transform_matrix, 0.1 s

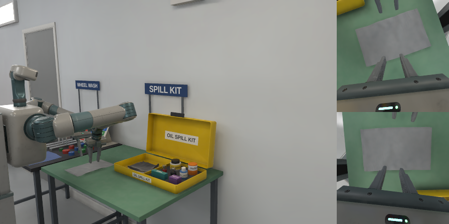R 503 37 77, 0 25 -97, 99 -16 -5, 43. L 541 210 76, -7 -35 -94, -99 17 1, 47. Base. Camera -503 -1559 697, 73 66 -16, 67 -74 -1
right matrix: 0.171 0.985 -0.003 0.503 0.955 -0.165 0.247 0.037 0.243 -0.045 -0.969 0.077; gripper: 0.043
left matrix: -0.156 -0.985 -0.069 0.541 -0.923 0.171 -0.345 0.210 0.352 0.010 -0.936 0.076; gripper: 0.047
base: 0.000 0.000 0.000

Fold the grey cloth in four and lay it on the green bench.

right matrix: 0.044 0.999 0.002 0.517 0.966 -0.043 0.256 0.041 0.256 -0.010 -0.967 0.070
left matrix: -0.039 -0.999 -0.016 0.527 -0.913 0.042 -0.406 0.215 0.407 -0.001 -0.914 0.069
